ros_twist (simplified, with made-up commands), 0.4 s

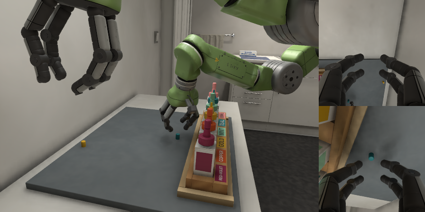R 515 -42 69, 18 -30 -94, 87 50 0, 36, tips 18 -26 146, 18 26 147, -18 26 146, -18 -26 146. L 597 384 296, 23 8 -97, 97 4 24, 33, tips 18 24 147, 18 -24 147, -18 -24 146, -18 24 147. Base. Camera 403 651 355, 23 -92 -31, -97 -25 2

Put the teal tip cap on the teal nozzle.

right_twist: {linear: {x: 0.000, y: -0.002, z: -0.008}, angular: {x: 0.00, y: 0.00, z: 0.00}}
right_gripper: {position: 0.036}
right_thumb: {thumb_x: 0.000, thumb_y: 0.000, thumb_z: 0.000}
right_index: {index_x: 0.000, index_y: 0.000, index_z: 0.000}
right_middle: {middle_x: 0.000, middle_y: 0.000, middle_z: 0.000}
right_ring: {ring_x: 0.000, ring_y: 0.000, ring_z: 0.000}
left_twist: {linear: {x: -0.001, y: 0.000, z: 0.001}, angular: {x: 0.00, y: 0.00, z: 0.00}}
left_gripper: {position: 0.033}
left_thumb: {thumb_x: 0.000, thumb_y: 0.000, thumb_z: 0.000}
left_index: {index_x: 0.000, index_y: 0.000, index_z: 0.000}
left_middle: {middle_x: 0.000, middle_y: 0.000, middle_z: 0.000}
left_ring: {ring_x: 0.000, ring_y: 0.000, ring_z: 0.000}
cmd_vel: {linear: {x: 0.000, y: 0.000}, angular: {z: 0.000}}
